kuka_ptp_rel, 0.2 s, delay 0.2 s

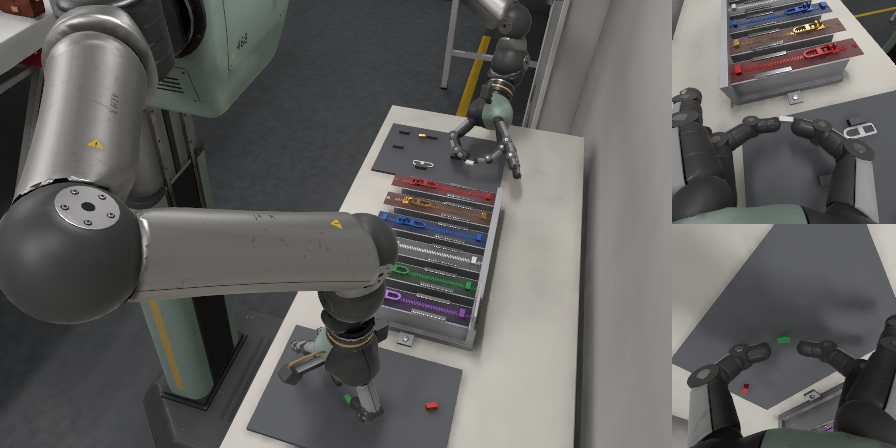R joints 94 66 -122 120 -64 -11 -1, 384 -332 29, -2 2 -100, -78 62 3, 26, tips 0 -23 129, 23 103 129, 0 21 130, -23 103 129. L joints 67 62 -95 84 -50 45 97, 468 244 54, -14 -81 -58, -96 26 -13, 10, tips 0 16 129, 23 -91 138, 0 -11 131, -23 -91 138. Torso joints 807. Base. Camera 511 -760 761, -23 70 -67, 95 32 0

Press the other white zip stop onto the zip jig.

R: PTP_REL {A1 0.02, A2 0.01, A3 0.01, A4 0.09, A5 -0.04, A6 -0.04, A7 0.07}
R: GRIP(25.9)
L: PTP_REL {A1 -0.73, A2 -0.79, A3 -0.15, A4 -1.34, A5 0.42, A6 0.30, A7 -0.16}
L: GRIP(0.0)
